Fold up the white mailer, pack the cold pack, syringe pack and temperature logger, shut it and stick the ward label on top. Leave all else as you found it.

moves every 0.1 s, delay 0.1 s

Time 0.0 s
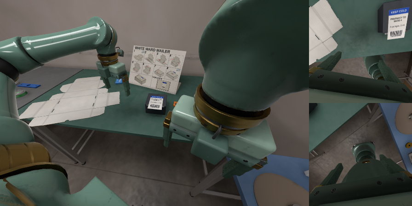C541 R521559272500600500589500454110e592506257 L456570346500600499589500454110e395526310 E529541

hold
R500496499e500494497 L500496499
R499489499e498482493 L500488499e500496500
R499481498e497473489 L500480498e500491500
R499477498501500500500e497470488 L499477498e501486499
R500477499e497472489 L500477499e501483499
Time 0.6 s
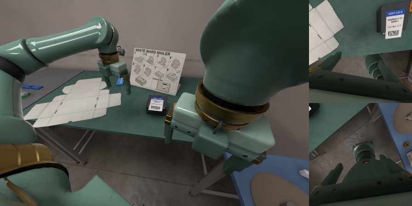C541 R522558274500600501589500454110e592503255 L457569349500600499589500454110e397529313 E529541

R501480500500500500500e497476491 L501481500e501484499
R501488501e498484495 L501489501e501491500
Re499493498 Le501499501
hold
L500500500
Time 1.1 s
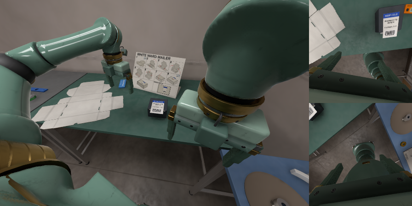C541 R523559277500600500589500454110e593502255 L458570351500600499589500454110e399531315 E529541

R500499500500500500500
R500499499
hold
R499500499499500501500
R497500498499501503500e502500499
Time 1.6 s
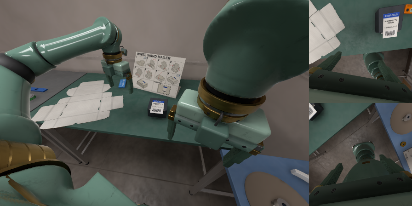C541 R523559277500600500589500454110e593502255 L458570351500600499589500454110e399531315 E529541

R495501497498502505500e503500498
R493501495497503506500e504501498
R491501495496504508500e505503498
R488501494494505511500e507503497
R485500493493507514500e509504496
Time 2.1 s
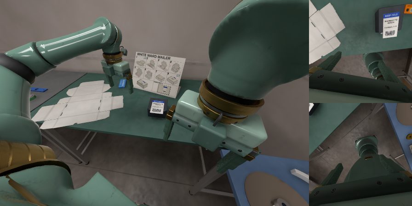C541 R519560275489599494586507450110e595503254 L458570351500600499589500454110e399531315 E529541

R483498492493509516500e509504495
R481495493491511518500e511505494
R478492495489514520500e512506494
R477487498488517522500e513507493
R476483501487519523500e514507492
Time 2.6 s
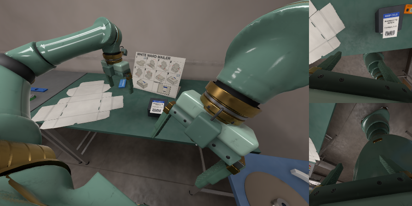C541 R508557271451586483565522427110e601505251 L458570351500600499589500454110e399531315 E529541

R477478507485522525500e515508491
R480474514484526527500e517509489
R486471523482530527500e517511489
R493469532480533527500e515510489
R501469541478535528500e517510487
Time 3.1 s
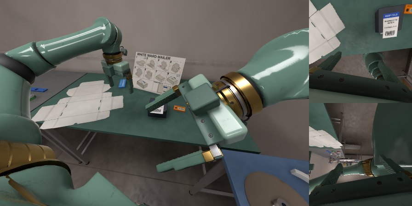C541 R498544279415553493517515403110e607509247 L458570351500600499589500454110e399531315 E529541

R512472549476538528500e516511487
R525478555473541527500e516511486
R538485557471543527500e515510485
R549495555469544527500
R558506550467544526500
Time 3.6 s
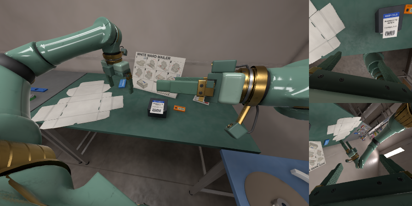C541 R510533308412517545452457423110e615513240 L458570351500600499589500454110e399531315 E529541

R565516542467544525500e510504485
R570526531467544524500e509506486
R571535518466544524500e509505486
R570540504467544523500e508503486
R567543491468543522500e508505486
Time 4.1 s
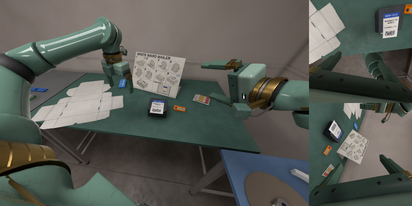C541 R545545326460533586456411513110e621516232 L458570351500600499589500454110e399531315 E529541

R562543478469542522500e508506485
R556541467470541522500e508508484
R548537459472540522500e507508484
R540532453474539521500e507509483
R532525450476538520500e507511483
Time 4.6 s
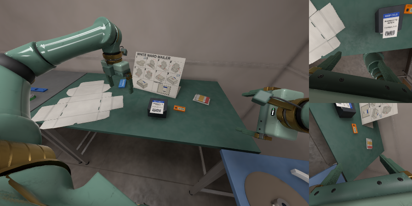C541 R577567312501572569527433569110e627521222 L458570351500600499589500454110e399531315 E529541

R525520448478537519500e507513482
R520515448479535517500e507513481
R516511450481532515500e506512480
R512507453483529513500e505511480
R509505457485526511500e504511481
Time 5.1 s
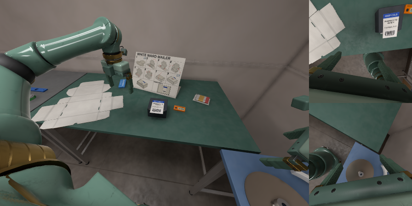C541 R590576285507594533583476550110e631528211 L458570351500600499589500454110e399531315 E529541

R508502461486523508500e503508483
R507500465488520506500e502507484
R505499469489517505500e501506487
R504499474491514504500e501506488
R503498478493511503500e500505490
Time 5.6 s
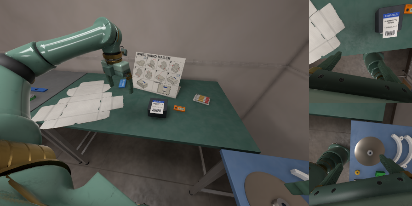C541 R594577266503600509598496517110e633533201 L458570351500600499589500454110e399531315 E529541

R502498482494509502500e500504493
R502498487495507502500e500503495
R501499492497504501500
R500500496498502500500
R500500498
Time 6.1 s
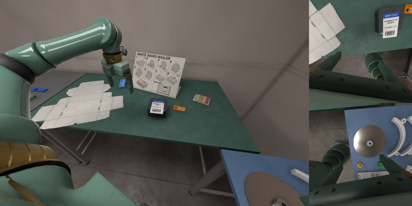C541 R595576259500600500600500505110e633535197 L458570351500600499589500454110e399531315 E529541

R500499500500500500500
hold
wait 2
B502502504
B504504509
B507505513
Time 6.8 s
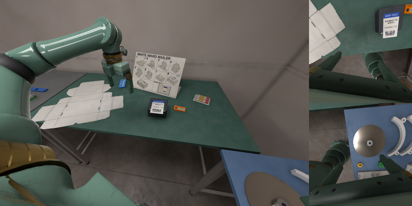C541 R595576259500600500600500504110e633535197 L458570351500600499589500454110e399531316 E529541

B509508518
B512510523
B514512527
B516514532
B518516536
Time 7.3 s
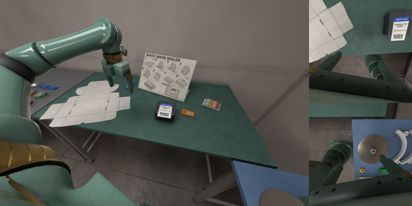C541 R595576259500600500600500504110e633535197 L458570351500600499589500454110e399531315 E529541

B520517540
B521519544
B523521547
B524522549
B525523552
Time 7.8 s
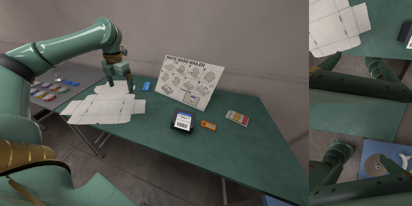C541 R595576259500600500600500504110e633535202 L458570351500600499589500454110e396531315 E529541

B527524554
B528525555
B528525556
B528526558
B528526558
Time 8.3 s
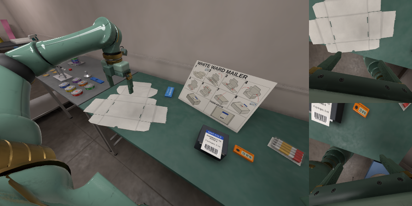C541 R595576258500600500600500504110e633535197 L458570351500600499589500454110e399531315 E529541

B528526558
B528526558
B528525556
B527525555
B526524554
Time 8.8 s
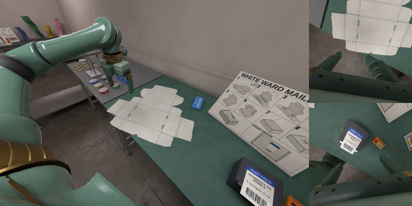C541 R595576258500600500600500504110e633535197 L458570351500600499589500454110e399531315 E529541

B525522551
B524521548
B523521545
B521519543
B519517539
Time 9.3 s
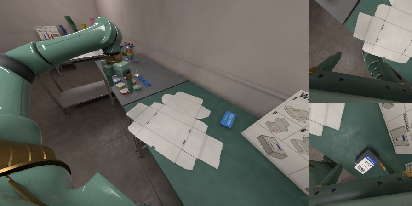C541 R595576259500600500600500504110e633535197 L458570351500600499589500454110e398531315 E529541

B517515535
B515513531
B513512526
B511510521
B509507517
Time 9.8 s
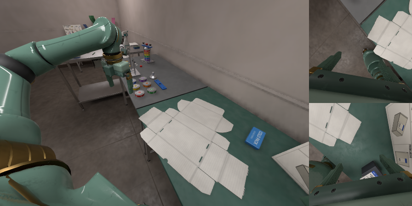C541 R595576259500600500600500504110e633535197 L458570351500600499589500454110e399531315 E529541

B506505512
B504503507
hold
hold
hold
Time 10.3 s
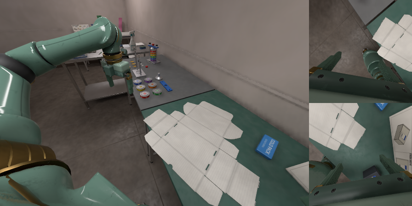C541 R596576258500600500600500504110e633535197 L458570351500600499589500454110e399531315 E529541

hold
hold
hold
E489502
E463506
E429511
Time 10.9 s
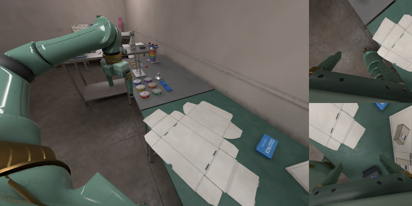C542 R595576259500600500600500505110e633535198 L457570351500600499589500454110e398531314 E529541

E399515
E381518
E379519
E393517
E423512
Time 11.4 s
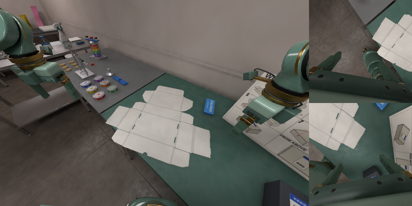C546 R568575302500600500585500553110e631533267 L403568314500600499600500504110e369530253 E499546

hold
hold
hold
hold
hold
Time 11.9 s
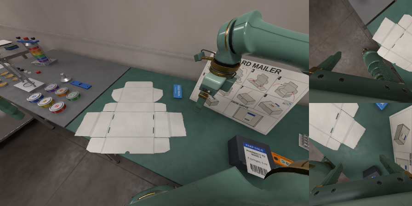C548 R546574317500600500568500574110e616532300 L384567285501600499595500530110e367529218 E484548

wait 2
R489520490500511500460 L513518503500503500460
R477540481500522501460 L525537506500506499460
R473547479500526501460 L530544508501507499460
R473547478499527501460 L530543508501508499460
R473547477500527502460 L530543507501508499460
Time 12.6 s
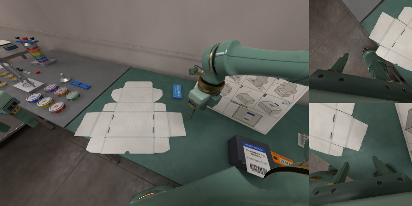C548 R539588311500600500584500554070e612536305 L392580288501600499597499523064e367533221 E484548

R473547477500526502460 L531543507501507499466
R473547478500526502463 L531543508501507498500
R475544479500525502500 L531543508501508498500
R485527486500516502500 L530543507501508499500
R495509494 L528540506502507499500
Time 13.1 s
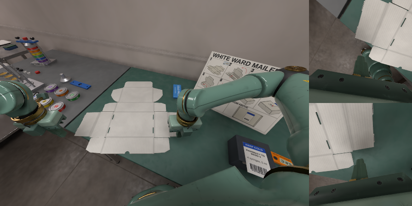C548 R525613299498600500600502508000e597549315 L408604292503600499600497509000e369542232 E484548

L519524504
L507508501
R499499500500500500500
hold
R500500500
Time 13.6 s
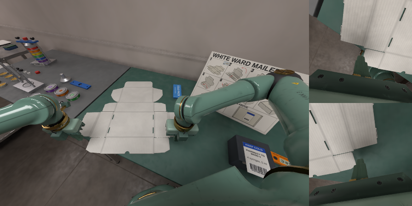C548 R523616297496600500600504503000e596551315 L416616294503600500600497503000e372548238 E484548

R500502499 L500501499
R498512495 L499511494
R496522492 L498521488500501500500
R495522493 L498523489
R497518495500499500500 L499518493
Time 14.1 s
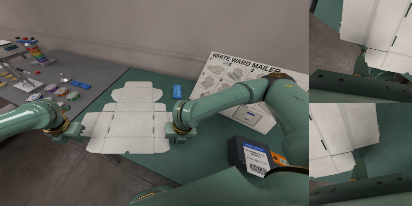C548 R522621296497600500600503503000e594555315 L415620292503600500600497503000e371550236 E484548

R499513498 L500513497
R500509499 L500509499
R500505500 L500505500
hold
hold
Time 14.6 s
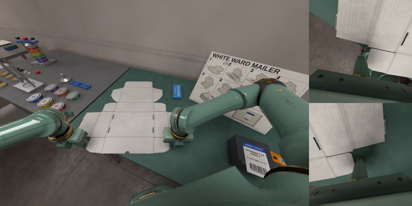C548 R521626295497600500600503504000e592559315 L415627290503600500600497502000e371553235 E484548

hold
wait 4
R497503500 L504498501
R494500499 L507497501
R492500499 L507498501
R493500500 L505500500
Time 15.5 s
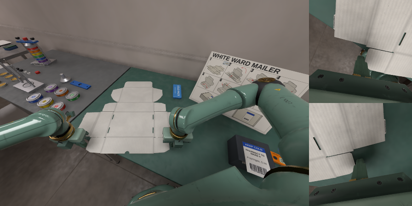C548 R520626294497600500600503503000e590559316 L417627290503600500600497502000e371553236 E484548

R495500500 L503499499
R498499500
R498496500 L502496499
R498493500 L502493499
R497488500 L504487499
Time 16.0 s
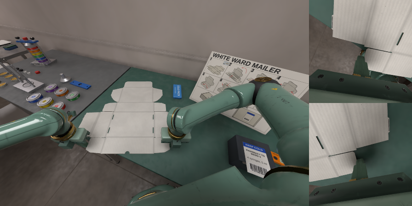C548 R519626294497600500600503504000e589558316 L418626290503600500600497502000e372553237 E484548

R495484500 L505481499
R492480500 L509478500
R488478500e489489507 L512478500
R484478500 L516479499499500499500
R481481500 L519482499
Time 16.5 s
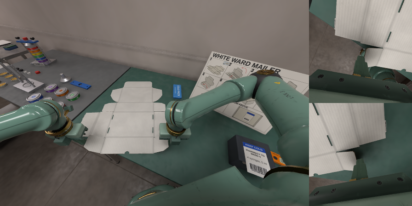C548 R516617294497600500600503503000e586553319 L420616291503600500600497502000e372548238 E484548

R480485500 L520486500
R479489500 L521490500
R478495501 L522495499
R477501501501500502500 L523500499500500498500
R472508501501500506500 L527507499500500493500
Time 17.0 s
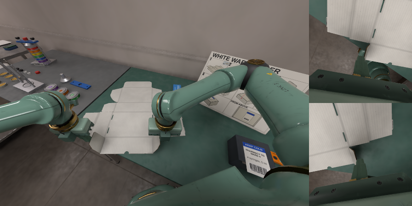C548 R506609294497600499600503503000e574547323 L431609291503600500600497502000e374545245 E484548

R469512500500500511500 L531514499500500488500
R470516500500500516500e504535492 L530522499499501485500
R473519501500500518500e513541488 L529521500500501482500
R479522500500500518500 L524522500501500482500e499523489
R484522499501500517500 L517522499500500484500
